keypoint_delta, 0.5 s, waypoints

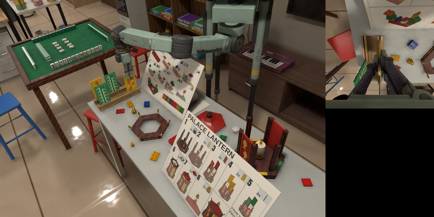R -280 749 1193, 0 100 0, 56 0 -83, 4. Base. Camera 891, -7 65 76, 99 11 0

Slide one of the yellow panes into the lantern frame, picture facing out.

R501477499502500497497500504 B500500500
